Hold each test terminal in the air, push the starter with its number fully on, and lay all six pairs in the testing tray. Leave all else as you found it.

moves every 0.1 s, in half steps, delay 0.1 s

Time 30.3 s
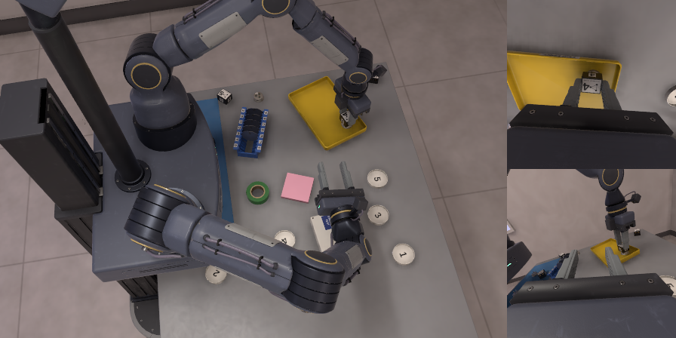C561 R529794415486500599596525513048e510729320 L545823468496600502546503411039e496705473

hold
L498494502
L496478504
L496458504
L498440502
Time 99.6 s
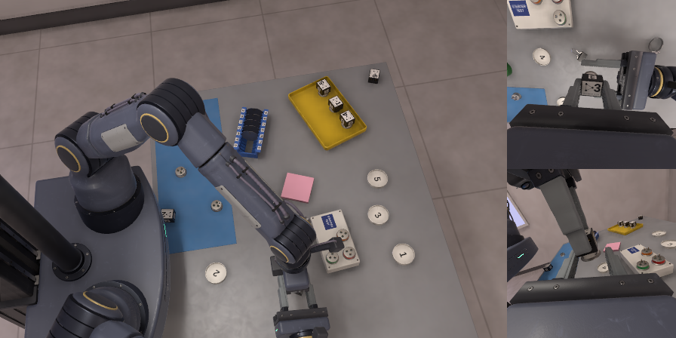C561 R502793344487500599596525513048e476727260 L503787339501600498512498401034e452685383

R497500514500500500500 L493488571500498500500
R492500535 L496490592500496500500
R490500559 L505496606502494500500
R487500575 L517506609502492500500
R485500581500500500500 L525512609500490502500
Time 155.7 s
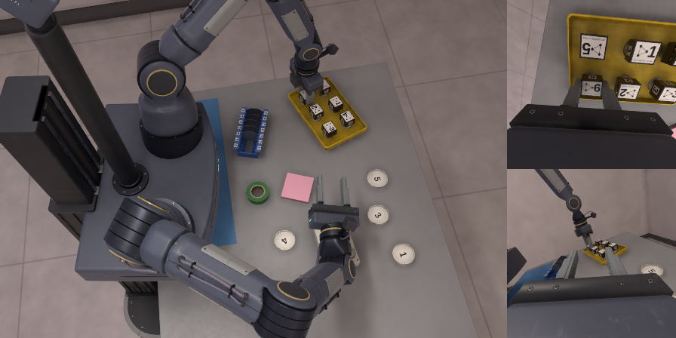C561 R528792404503499600597525498048e497731307 L517825489500600501546501411034e490692483

hold
hold
L498498498
hold
L498498498
L498498498
hold
hold
L498498500500500500510
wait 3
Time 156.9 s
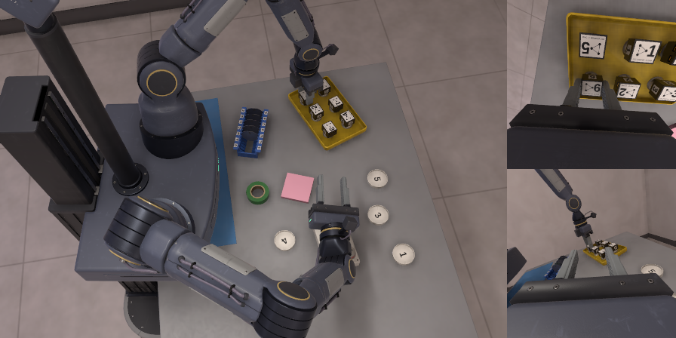C561 R528792404503499600597525498048e497731307 L517824489500600501546501411034e490692483

L500492500
L498472500
R498498500500500500540 L498448500500500500540
R498498498500500500540 L496426498500500500540
R498498498500500500540 L498414498500500500540
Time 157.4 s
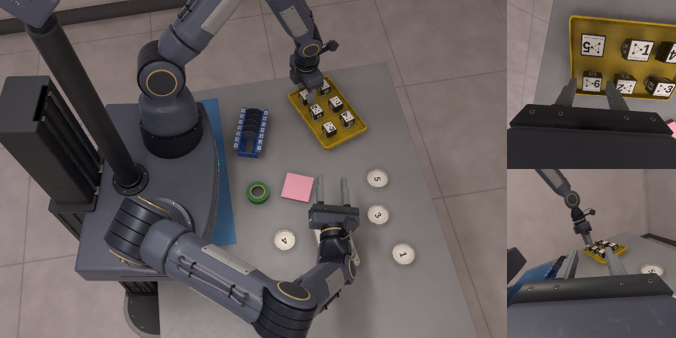C561 R528792404503499600597525498048e497731307 L517821489500600501546501411051e487688482

R498498500500500500540 L498408500500500500537
R498498500500500500540 L498410500
R498500500500500500533 L498424500
L498440500
L498468500
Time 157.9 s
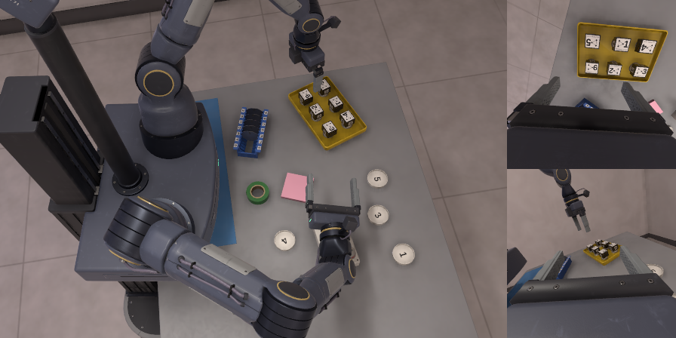C561 R528792404503499600597525498106e497731307 L517797489500600501546501411109e472674480

R498498500
hold
hold
hold
hold
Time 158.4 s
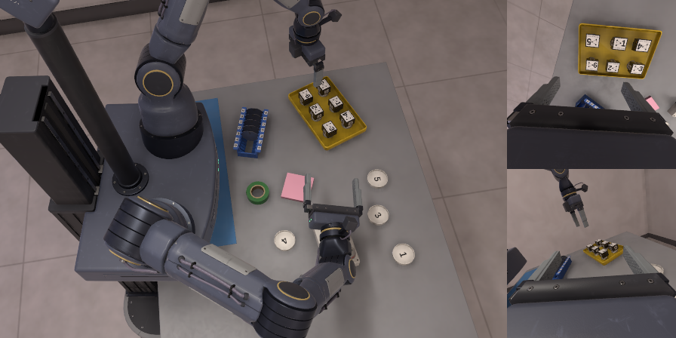C561 R528792404503499600597525498110e497731307 L517793489500600501546501411109e469672479

hold
hold
hold
hold
hold
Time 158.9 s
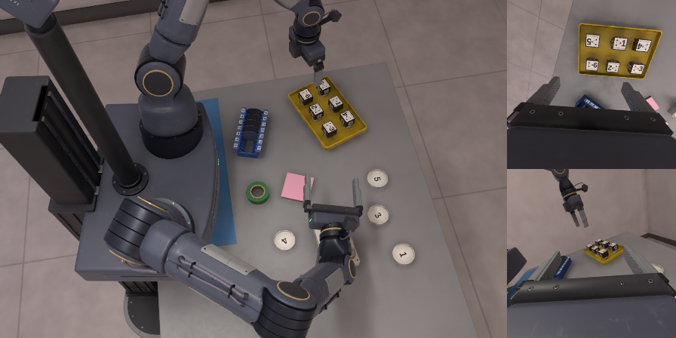C561 R528792404503499600597525498110e497731307 L517793489500600501546501411109e469672479

done
